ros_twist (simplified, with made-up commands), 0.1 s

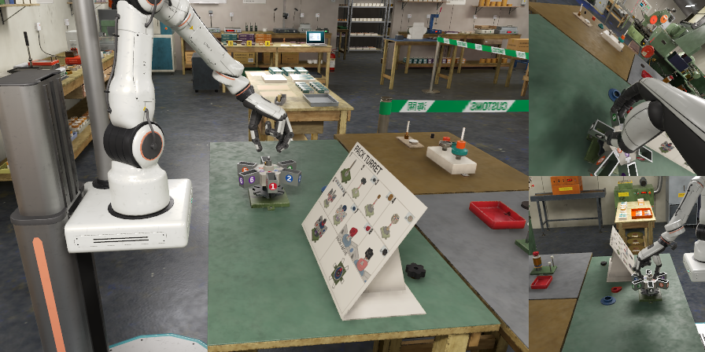R 445 329 1026, 1 -3 -100, 100 -3 1, 47, tips 21 32 177, 33 100 178, 8 100 178, -15 59 84, -31 59 76. Base. Camera 269 -1055 1489, 11 92 -38, 99 -11 1

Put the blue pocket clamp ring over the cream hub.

twist: {linear: {x: 0.224, y: -0.035, z: -0.002}, angular: {x: -0.02, y: -0.02, z: -0.33}}
gripper: {position: 0.069}
thumb: {thumb_x: 0.000, thumb_y: 0.000, thumb_z: 0.000}
index: {index_x: 0.000, index_y: 0.000, index_z: 0.000}
middle: {middle_x: 0.000, middle_y: 0.000, middle_z: 0.000}
ring: {ring_x: 0.000, ring_y: 0.000, ring_z: 0.000}
little: {little_x: 0.013, little_y: -0.019, little_z: 0.036}
cmd_vel: {linear: {x: 0.000, y: 0.000}, angular: {z: 0.00}}
